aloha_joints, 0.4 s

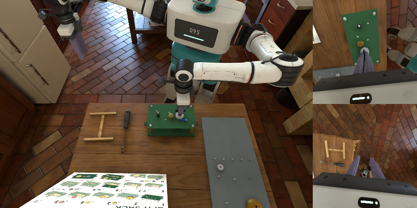R joints 132 62 -112 81 -74 108 -101, 450 -441 280, 0 0 -100, -88 -48 0, 40. L joints 108 25 -102 99 -74 86 9, 437 85 137, -1 3 -100, -88 -47 0, 5. Torso joints 372. Base. Camera 844 210 812, -47 -30 -83, -49 87 -3
[1.888, 0.433, -1.777, 1.722, -1.293, 1.499, 0.163, 0.04, 2.304, 1.088, -1.957, 1.409, -1.289, 1.891, -1.765, 0.31, 0.372, 0.000, 0.000, 0.000]

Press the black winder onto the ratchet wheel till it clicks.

[1.869, 0.432, -1.787, 1.725, -1.311, 1.482, 0.164, 0.00, 2.301, 1.085, -1.957, 1.404, -1.289, 1.890, -1.767, 0.31, 0.372, 0.000, 0.000, 0.000]
